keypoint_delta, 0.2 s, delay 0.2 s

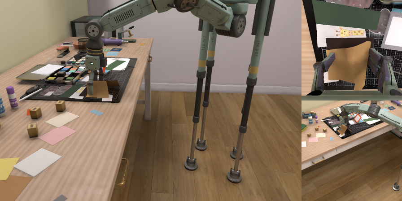R -240 411 981, -10 99 2, 10 0 99, 90. Camera 1192, 0 43 90, 100 0 0

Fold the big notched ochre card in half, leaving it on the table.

R499509499498500479502499523
